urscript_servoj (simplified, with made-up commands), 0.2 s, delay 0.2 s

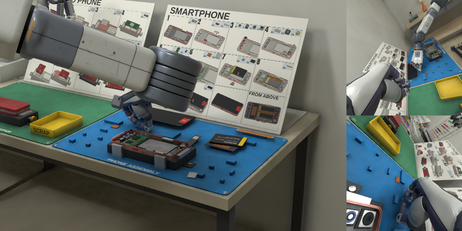R joints 48 54 -67 85 81 -31 -44, 616 -277 4, 32 -8 -95, 51 85 10, 11, tips 17 28 106, 17 66 108, 6 43 74, -10 40 66, -22 39 60. L joints 75 5 -48 44 -88 81 123, 664 -38 227, -5 -20 -98, -3 98 -20, 0, tips 14 -39 123, 22 -48 125, 4 -49 124, -12 -51 122, -28 -53 110. Torso joints 726. Base. Camera -652 -806 561, 88 31 -36, 32 -95 -1
right: servoj([0.8322, 0.9478, -1.1607, 1.4876, 1.4213, -0.5468, -0.7758])
right: rq_move(224)
right: set_thumb([0.017, 0.028, 0.106])
right: set_index([0.017, 0.066, 0.108])
right: set_middle([0.006, 0.043, 0.074])
right: set_ring([-0.010, 0.040, 0.066])
right: set_little([-0.022, 0.039, 0.060])
left: servoj([1.3118, 0.0794, -0.8402, 0.7599, -1.5331, 1.4139, 2.1381])
left: rq_move(255)
left: set_thumb([0.014, -0.039, 0.123])
left: set_index([0.022, -0.048, 0.125])
left: set_middle([0.004, -0.049, 0.124])
left: set_ring([-0.012, -0.051, 0.122])
left: set_little([-0.028, -0.053, 0.110])
set_torso([0.726])
set_base([0.000, 0.000, 0.0000])

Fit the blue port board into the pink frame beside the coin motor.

right: servoj([0.8256, 0.9385, -1.1606, 1.4726, 1.4276, -0.5386, -0.7916])
right: rq_move(225)
right: set_thumb([0.017, 0.028, 0.107])
right: set_middle([0.006, 0.043, 0.075])
left: servoj([1.3126, 0.0783, -0.8403, 0.7570, -1.5330, 1.4140, 2.1367])
left: set_thumb([0.014, -0.042, 0.122])
left: set_index([0.022, -0.050, 0.125])
left: set_little([-0.028, -0.052, 0.110])
set_base([0.000, 0.000, -0.0002])
